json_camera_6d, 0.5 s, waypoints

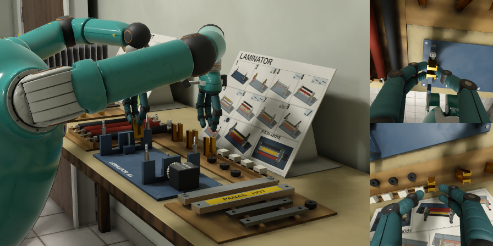R 69 1 1684, 1 97 24, -34 -22 91, 29, tips 0 -24 146, 12 22 147, -12 22 147. L -134 -11 1732, -2 97 25, 53 23 -82, 12, tips 0 15 144, 12 -14 146, -12 -15 146. Base. Camera 1308, 0 -97 -24
{"right": {"position": [0.069, 0.001, 1.684], "rotation": [-0.939, 0.090, -0.331, -0.343, -0.225, 0.912], "gripper": 0.029, "thumb": [0.000, -0.024, 0.146], "index": [0.012, 0.022, 0.147], "middle": [-0.012, 0.022, 0.147]}, "left": {"position": [-0.134, -0.011, 1.732], "rotation": [0.849, -0.115, 0.515, 0.527, 0.227, -0.819], "gripper": 0.012, "thumb": [0.000, 0.015, 0.144], "index": [0.012, -0.014, 0.146], "middle": [-0.012, -0.015, 0.146]}, "base": [0.000, 0.000, 0.000]}

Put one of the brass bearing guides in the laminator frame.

{"right": {"position": [0.069, 0.001, 1.684], "rotation": [-0.939, 0.090, -0.331, -0.343, -0.225, 0.912], "gripper": 0.029, "thumb": [0.000, -0.024, 0.146], "index": [0.012, 0.023, 0.147], "middle": [-0.012, 0.023, 0.147]}, "left": {"position": [-0.134, 0.001, 1.735], "rotation": [0.850, -0.115, 0.515, 0.527, 0.227, -0.819], "gripper": 0.000, "thumb": [0.000, 0.001, 0.138], "index": [0.012, -0.005, 0.142], "middle": [-0.012, -0.002, 0.141]}, "base": [0.000, 0.000, 0.000]}
